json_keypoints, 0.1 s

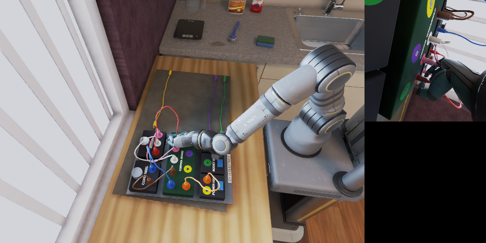R 537 66 960, 41 -73 -55, 88 47 2, 8, tips 14 25 91, 15 54 91, 6 36 60. Base. Camera 448 507 1623, 9 -61 -79, -99 -14 -1
{"arm": {"points": [488.1, 154.2, 1025.8, 524.6, 59.8, 959.9, 548.9, 72.9, 960.4], "thumb": [14.3, 24.7, 90.9], "index": [14.7, 53.8, 91.5], "middle": [5.7, 36.0, 60.2]}, "base": [0.0, 0.0, 0.000]}

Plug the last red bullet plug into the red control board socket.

{"arm": {"points": [485.8, 159.4, 1040.5, 520.2, 63.8, 974.8, 548.8, 79.1, 975.4], "thumb": [14.3, 22.3, 90.3], "index": [14.4, 57.2, 91.4], "middle": [5.7, 36.5, 61.7]}}
